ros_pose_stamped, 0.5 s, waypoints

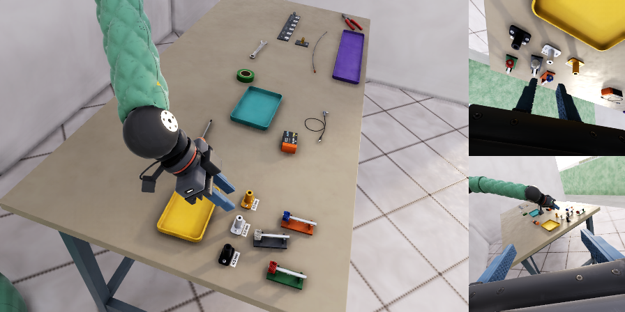R 604 -44 247, 30 94 -16, 94 -32 -13, 110. L 815 459 109, 60 28 -75, -42 91 0, 33. Camera 952 79 622, -24 67 -70, 90 42 10
right_pose: {position: {x: 0.6037, y: -0.0440, z: 0.2467}, orientation: {x: -0.644, y: -0.409, z: -0.495, w: 0.417}}
right_gripper: {position: 0.1100}
left_pose: {position: {x: 0.8150, y: 0.4589, z: 0.1085}, orientation: {x: -0.201, y: 0.914, z: 0.078, w: 0.344}}
left_gripper: {position: 0.0328}

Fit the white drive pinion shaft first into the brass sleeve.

right_pose: {position: {x: 0.6026, y: -0.0438, z: 0.2477}, orientation: {x: -0.643, y: -0.409, z: -0.496, w: 0.417}}
left_pose: {position: {x: 0.8229, y: 0.4526, z: 0.1057}, orientation: {x: -0.203, y: 0.915, z: 0.075, w: 0.341}}
